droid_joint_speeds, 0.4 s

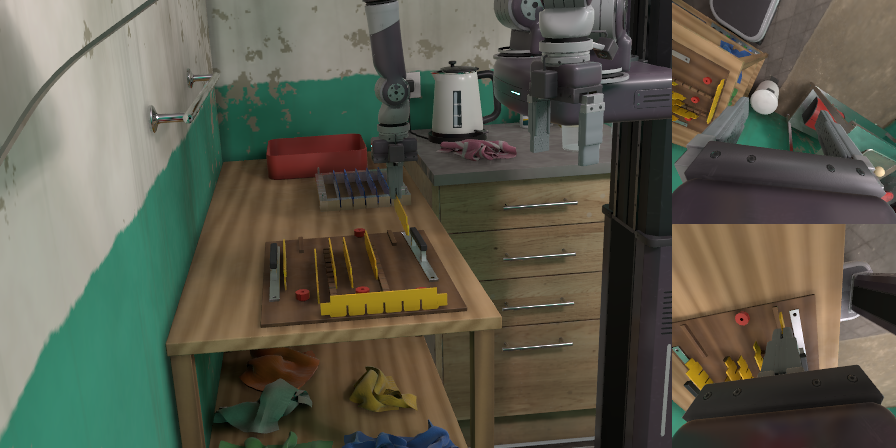R joints -7 49 25 111 0 -5 -83, 353 -154 108, 0 0 -100, -100 1 0, 2. L joints 63 2 29 121 0 28 -42, 186 435 317, -1 0 -100, -35 94 0, 94. Torso joints 915. Base. Camera 560 1507 571, -4 -95 -30, -100 6 -6

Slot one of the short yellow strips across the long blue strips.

[0.63, -0.18, 0.06, 0.12, -0.08, 0.00, -0.05, 1.00, 0.00, 0.00, 0.00, 0.00, 0.00, 0.00, 0.00, 0.00, 0.000, 0.000, 0.000, 0.000]
